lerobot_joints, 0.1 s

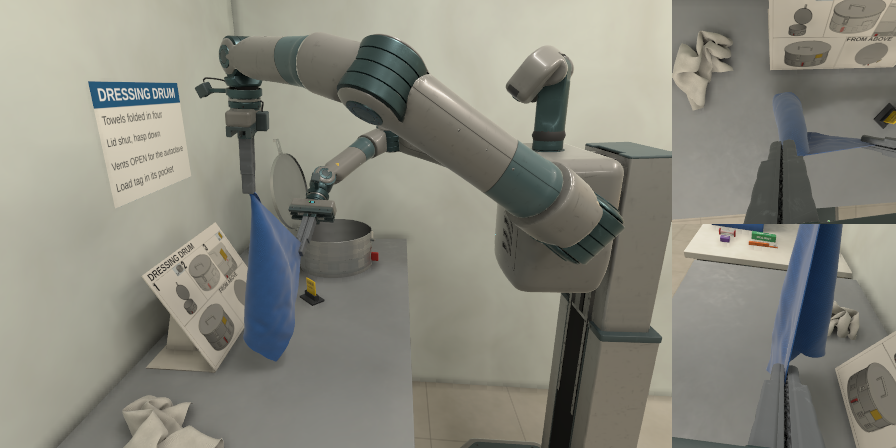R joints 108 43 -119 103 -32 27 -64, 643 -62 256, 14 81 -57, 99 -15 4, 2. L joints 129 20 -114 67 -54 90 47, 695 134 478, 9 -8 -99, 10 -99 9, 1. Torso joints 711. Base. Camera 389 971 667, 14 -94 -31, -99 -13 -4
{"right_j1.pos": 107.6, "right_j2.pos": 43.4, "right_j3.pos": -119.2, "right_j4.pos": 103.2, "right_j5.pos": -31.5, "right_j6.pos": 27.0, "right_j7.pos": -63.8, "right_grip.pos": 2, "left_j1.pos": 129.0, "left_j2.pos": 19.9, "left_j3.pos": -113.6, "left_j4.pos": 66.9, "left_j5.pos": -53.6, "left_j6.pos": 89.9, "left_j7.pos": 47.5, "left_grip.pos": 1, "t1.pos": 711.3, "forward.pos": 0.0, "left.pos": 0.0, "turn_left.pos": 0.0}

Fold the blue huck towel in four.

{"right_j1.pos": 114.2, "right_j2.pos": 41.1, "right_j3.pos": -123.3, "right_j4.pos": 97.9, "right_j5.pos": -31.7, "right_j6.pos": 36.1, "right_j7.pos": -62.2, "right_grip.pos": 0, "left_j1.pos": 126.4, "left_j2.pos": 21.9, "left_j3.pos": -110.8, "left_j4.pos": 67.8, "left_j5.pos": -56.2, "left_j6.pos": 88.9, "left_j7.pos": 31.8, "left_grip.pos": 0, "t1.pos": 710.8, "forward.pos": 0.0, "left.pos": 0.0, "turn_left.pos": 0.0}
